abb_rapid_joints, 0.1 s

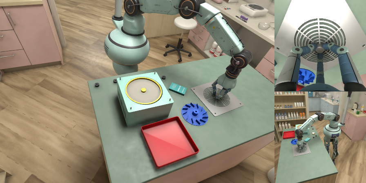R joints 64 67 50 4 61 9, 291 -614 880, -1 0 -100, 27 -96 0, 18, tips 0 -18 147, 15 8 146, -14 8 147. Torso joints 318. Base. Camera -414 -1019 1560, 29 61 -74, 93 -35 7
MoveAbsJ [63.7,66.9,50.2,3.9,61.0,9.1], vmax, fine, tool0;
g_MoveTo 18.2;
Set_thumb [0.0,-18.2,147.1];
Set_index [14.6,7.7,146.2];
Set_middle [-14.4,8.2,146.9];
Set_torso [318.1];
Set_base [0.0,0.0,0.0];

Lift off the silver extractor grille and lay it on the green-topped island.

MoveAbsJ [63.7,66.8,50.5,4.0,60.7,9.0], vmax, fine, tool0;
g_MoveTo 23.7;
Set_thumb [0.0,-22.8,147.0];
Set_index [18.1,9.2,145.6];
Set_middle [-17.4,9.7,146.3];
Set_base [0.2,-0.1,0.0];
